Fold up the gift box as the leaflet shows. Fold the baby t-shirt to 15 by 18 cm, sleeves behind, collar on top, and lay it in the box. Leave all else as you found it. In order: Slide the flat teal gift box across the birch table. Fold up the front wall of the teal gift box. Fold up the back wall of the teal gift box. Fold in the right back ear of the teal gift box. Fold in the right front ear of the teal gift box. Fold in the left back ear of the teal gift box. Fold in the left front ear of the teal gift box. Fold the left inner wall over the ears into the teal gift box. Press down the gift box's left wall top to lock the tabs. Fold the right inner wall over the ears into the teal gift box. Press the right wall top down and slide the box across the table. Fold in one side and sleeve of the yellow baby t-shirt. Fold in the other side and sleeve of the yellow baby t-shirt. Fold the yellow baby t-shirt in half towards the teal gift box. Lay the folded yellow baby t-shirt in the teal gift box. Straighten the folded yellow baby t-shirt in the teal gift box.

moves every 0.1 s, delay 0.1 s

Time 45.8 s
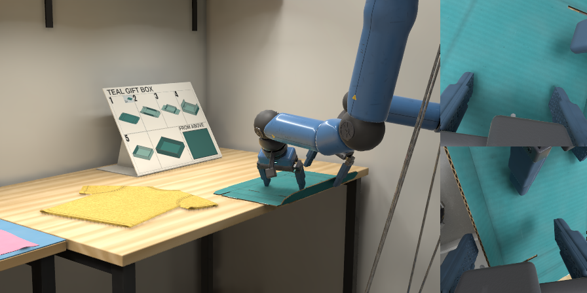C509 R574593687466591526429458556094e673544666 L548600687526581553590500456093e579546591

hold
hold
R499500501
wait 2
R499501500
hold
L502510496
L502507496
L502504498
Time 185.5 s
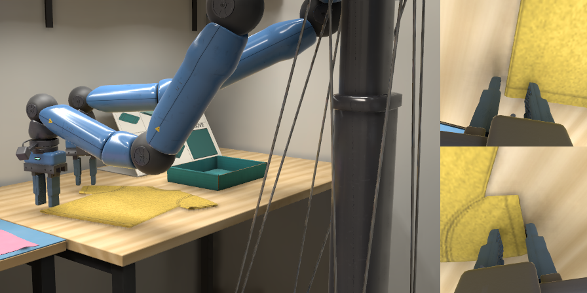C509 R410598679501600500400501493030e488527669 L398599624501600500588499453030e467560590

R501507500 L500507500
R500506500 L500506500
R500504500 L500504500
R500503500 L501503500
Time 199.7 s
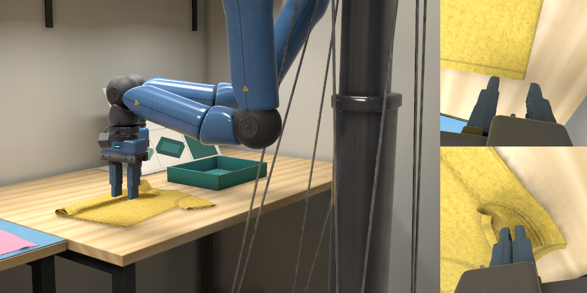C509 R445590663500600500452500588005e525531661 L449586596500600500588501452035e521540563

R500517500
R502514499
R504510497
R506505495
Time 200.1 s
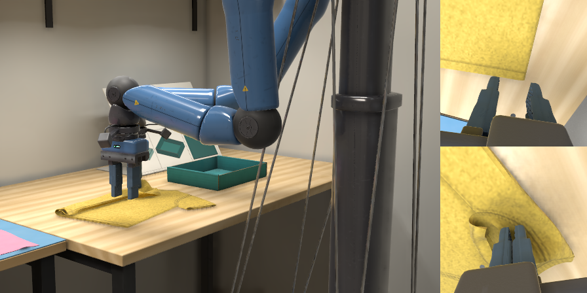C509 R445597663500600500452500588005e525531661 L449586596499600500588501452035e521540563

R508502494
R508500493500500500497
R509499491
R509500491
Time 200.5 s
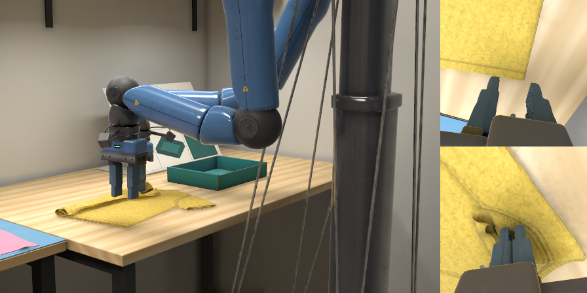C509 R449598660500600500452500588005e528532660 L449586596499600500588501452035e521540563

R509500491
R510500491500500500507
R510500491
R509499491
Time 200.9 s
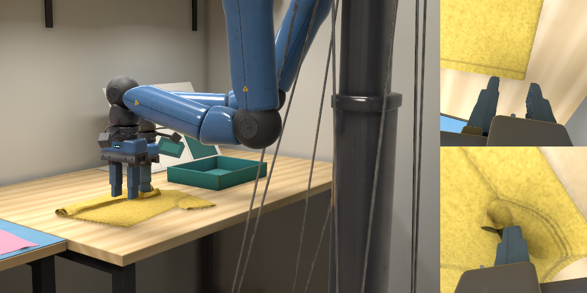C509 R453598656500600500452500588000e532534659 L449586596500600500588501452035e521540563

R509500491
R509500491
R509500492
R509499492
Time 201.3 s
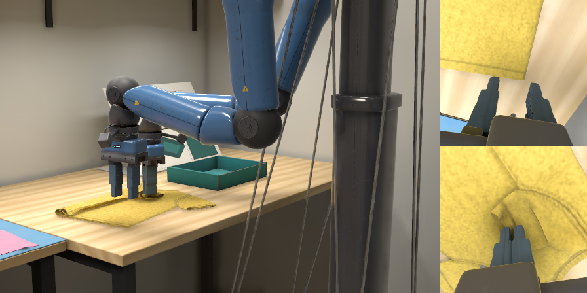C509 R457598652500600500452500588004e536536658 L449586596499600500588501452035e521540563

R509498492
R509497492
R507493493
R505488496
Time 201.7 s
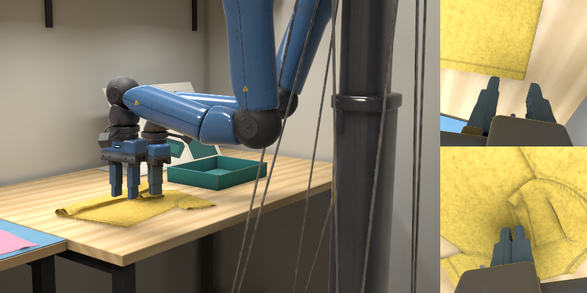C509 R461597649500600500452500588004e540537657 L449586596499600500588501452035e521540563

R503486499
R502490500
hold
hold
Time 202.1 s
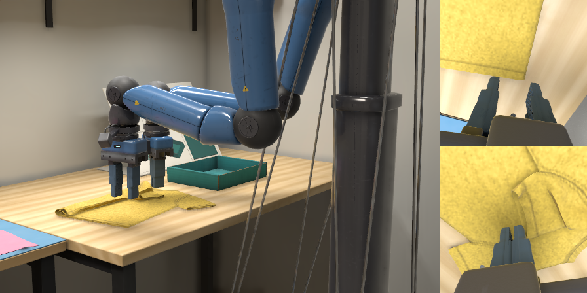C509 R462592648500600500452500588004e541538657 L449586596499600500588501452035e521540563

hold
R498499503
R497498506
R495497508
R494497510
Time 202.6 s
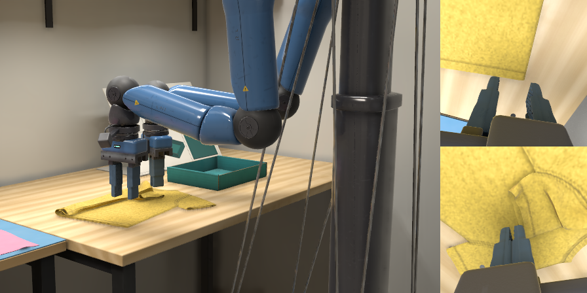C509 R461592650500600500452500588004e541537657 L449586596499600500588501452035e521540563

R494497513
R493498514
R493498515
R493499515
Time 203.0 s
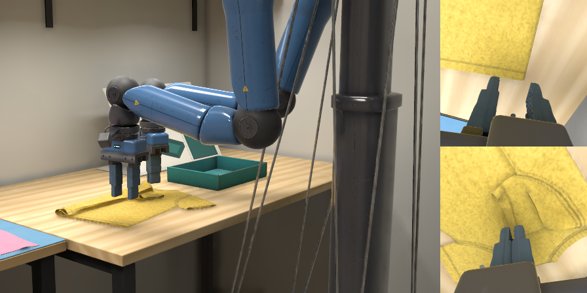C509 R458591655500600500452500588004e538537658 L449586596499600500588501452035e521540563

R493500515
R492501515
R493503514
R494504514
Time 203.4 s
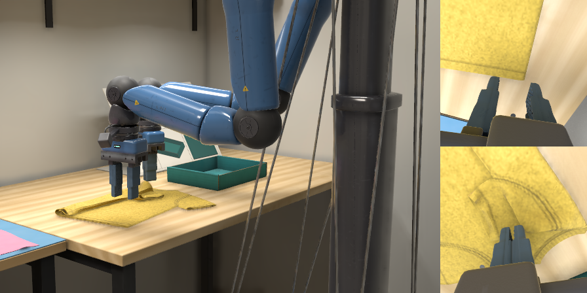C509 R455591662500600500452500588004e535535660 L449586596499600500588501452035e521540563

R495504514
R496504514
R498506514
R499508514
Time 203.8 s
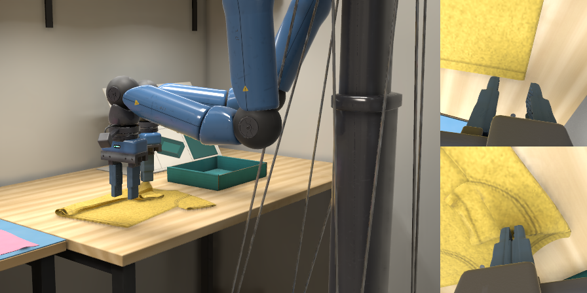C509 R453593668500600500452500588004e532534662 L449586596499600500588501452035e521540563

R500509512
R500508510
R501506508
R501505505
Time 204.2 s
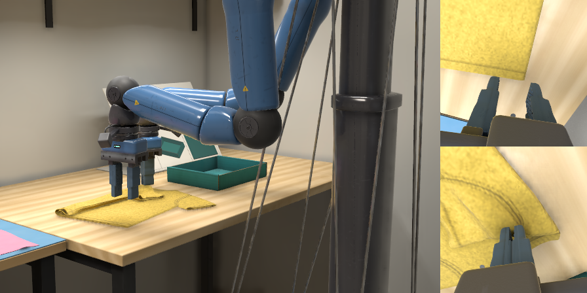C509 R453597673500600500452501588004e532534664 L449586596499600500588501452035e521540563

R501503503
hold
hold
hold
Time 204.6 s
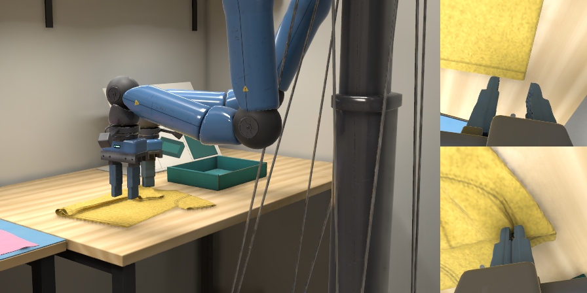C509 R453598675500600500452500588004e532534664 L449586596499600500588501452035e521540563

hold
R499498500
R498497500
R497496501
R496497502
R495498502
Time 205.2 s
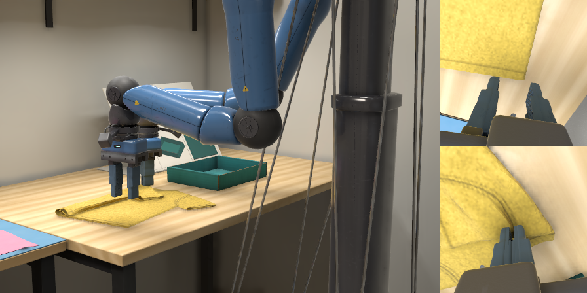C509 R452597675500600500452500588004e531534664 L449586596499600500588501452035e521540563

R495500503
R496503503
R495504503
R494503504
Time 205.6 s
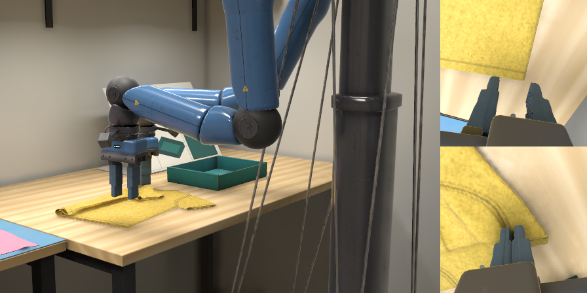C509 R450598676500600500452500588004e529533665 L449586596499600500588501452035e521540563

R495502504
R495502503
R494501504
R495500504
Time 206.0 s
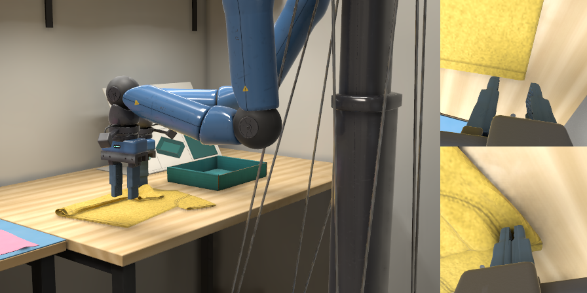C509 R447599678500600500452500588004e526531666 L449586596499600500588501452035e521540563

R496500504
R497500503
R497499502
hold
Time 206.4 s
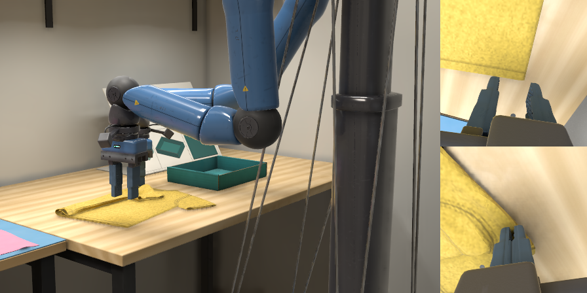C509 R445599680500600500452500588004e524530667 L449586596499600500588501452035e521540563

R500500501
hold
hold
R503496496
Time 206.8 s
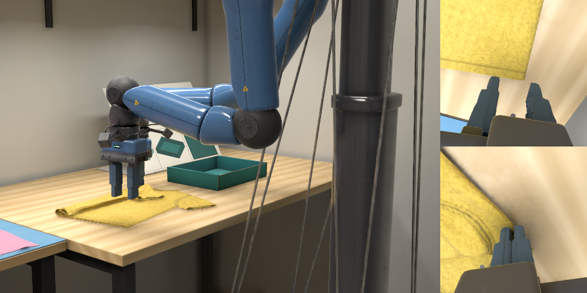C509 R445599680500600500452500588004e523530667 L449586596499600500588501452035e521540563

R505492493
R506493491
R506496491
R507499490
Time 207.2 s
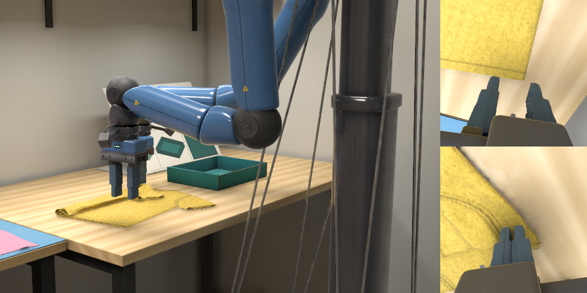C509 R447597677500600500452500588004e526531666 L449586596499600500588501452035e521540563

R507500490
R507500490
R507501490
R507503490
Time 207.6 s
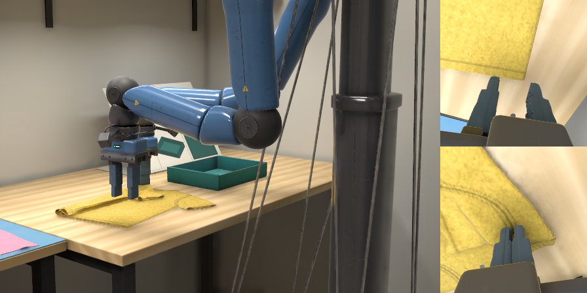C509 R450597673500600500452500588004e529533664 L449586596500600500588501452035e521540563

R507505491
R506505491
R506504491
R507503490
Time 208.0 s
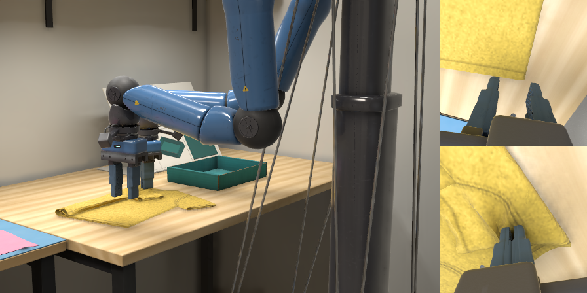C509 R453599669500600500452500588004e532534662 L449586596499600500588501452035e521540563

R507501490
R506500490
R506500489
R507500489
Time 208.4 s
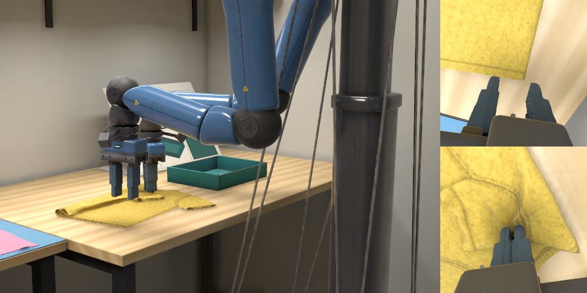C509 R456599664500600500452500588004e535536661 L449586596499600500588501452035e521540563

R507499490
R506499490
R507499490
R507498490
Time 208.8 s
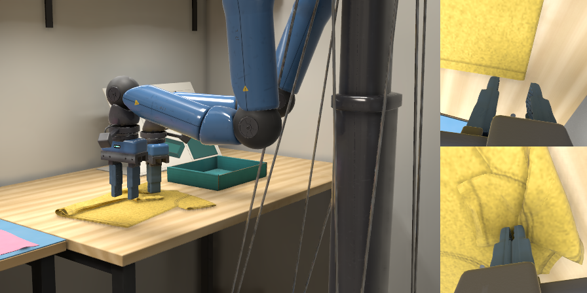C509 R459599659500600500452500588004e538537660 L449586596499600500588501452035e521540563

R507496490
R507495491
R508495492500500500504
R508493492
